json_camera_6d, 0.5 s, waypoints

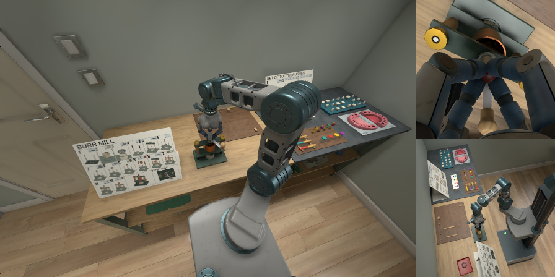R 9 -14 716, 0 64 76, 100 1 0, 11, tips 0 -11 156, 15 0 156, 0 18 157, -14 0 156. Base. Head -15 50. Camera 1563, 0 -64 -76
{"arm": {"position": [0.009, -0.014, 0.716], "rotation": [0.007, -0.764, 0.645, 1.000, 0.008, -0.003], "gripper": 0.011, "thumb": [0.000, -0.011, 0.156], "index": [0.015, 0.000, 0.156], "middle": [0.000, 0.018, 0.157], "ring": [-0.014, 0.000, 0.156]}, "base": [0.000, 0.000, 0.000], "head": [-0.264, 0.871]}

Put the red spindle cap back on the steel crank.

{"arm": {"position": [0.009, -0.011, 0.719], "rotation": [0.007, -0.763, 0.646, 1.000, 0.006, -0.004], "gripper": 0.000, "thumb": [0.000, 0.013, 0.140], "index": [-0.022, 0.003, 0.127], "middle": [0.000, -0.023, 0.125], "ring": [0.023, 0.003, 0.128]}, "base": [0.000, 0.000, 0.000], "head": [-0.265, 0.870]}
